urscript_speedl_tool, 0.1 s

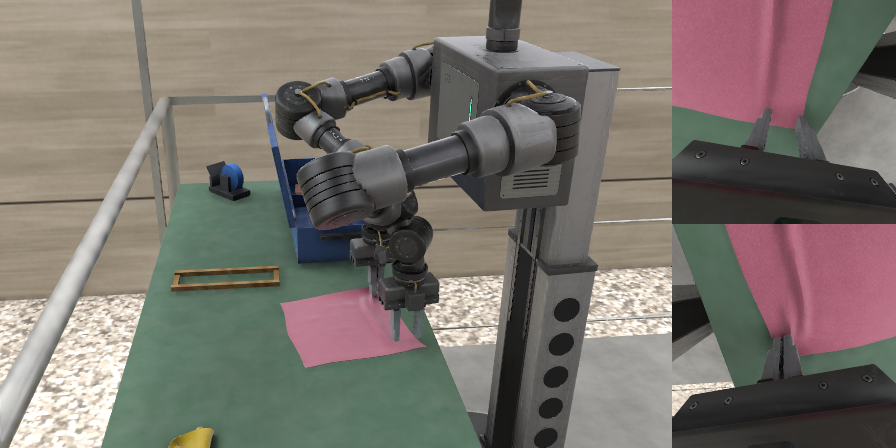R 90 762 1325, 0 100 -1, -97 0 -25, 2. L 141 757 1143, 0 100 1, 97 0 26, 34. Base. Camera 786, 0 41 91, 100 0 0

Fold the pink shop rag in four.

speedl(in_tool([-0.008, -0.001, 0.000, 0.00, 0.00, 0.00]), a=5) # right
rq_move(243) # right
speedl(in_tool([0.000, -0.002, 0.043, 0.00, 0.00, 0.00]), a=5) # left
rq_move(164) # left
set_base([0.000, 0.000, 0.00])
